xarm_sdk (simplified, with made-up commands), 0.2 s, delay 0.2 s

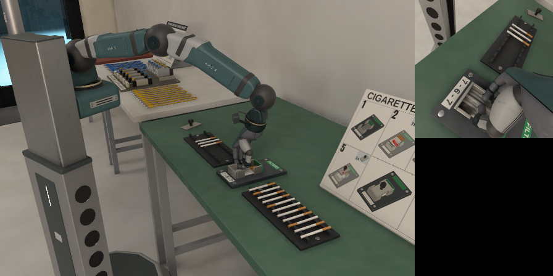R 191 -589 20, -37 -28 -88, 37 83 -42, 3, tips 17 33 107, 18 59 107, 7 44 69. Base. Camera -685 -1253 590, 68 62 -38, 66 -75 -6
arm.set_servo_cartesian([191.2, -588.8, 19.6, -154.5, -11.9, 150.5])
arm.set_gripper_position(26)
arm.move_thumb(17.4, 33.3, 106.8)
arm.move_index(18.3, 58.9, 107.5)
arm.move_middle(6.6, 43.5, 68.7)
base.move(0.0, 0.0, 0.0)

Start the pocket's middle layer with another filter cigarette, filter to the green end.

arm.set_servo_cartesian([191.2, -588.8, 22.8, -154.6, -11.8, 150.4])
arm.set_gripper_position(39)
arm.move_thumb(17.5, 32.6, 107.3)
arm.move_index(17.3, 61.7, 108.5)
arm.move_middle(6.6, 43.5, 69.3)
base.move(0.1, 0.0, 0.0)
